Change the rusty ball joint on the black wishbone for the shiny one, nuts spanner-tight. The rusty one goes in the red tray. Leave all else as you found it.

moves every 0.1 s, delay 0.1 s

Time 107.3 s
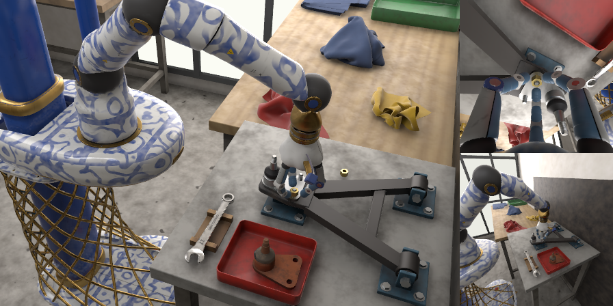C539 R537680446496600503405496532025t500479646i518510646m482510646e468579449

Re495505491
R500500501500498500500
R500500500
hold
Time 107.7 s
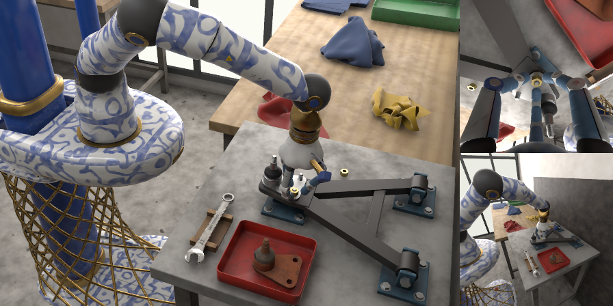C539 R537680446497600503401496512025t500479646i518510646m482510646e466581445

Rt500502500i499499500m502499500
Rt500504500i497498500m504498500
Rt500504500
Rt500504500i496498500m504498500
Rt500504500i496498500m504497500
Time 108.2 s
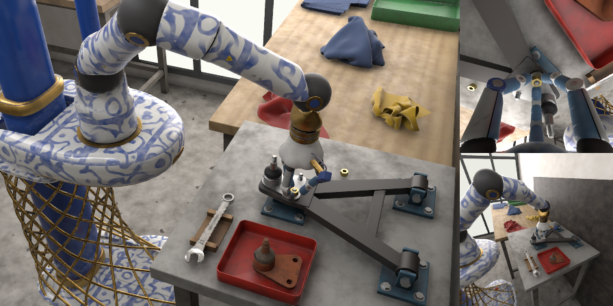C539 R537680446497600503401496512019t500483646i515509646m485509647e466581445

Rt500504500i499499500m500499500
Rt500502499i497498498m503498498
Rt500506497i491495495m510494495
Rt500511494i485492491m516491491
Rt500512494i484491491m517491490
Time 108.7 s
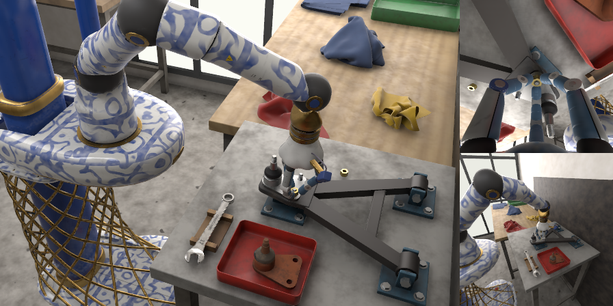C539 R537680446497600503401496512015t500485646i514508646m487508646e466581445

R500500500500503500500
R500500500500520500500m515492491
R500500500499541501500
R500500500498553502500
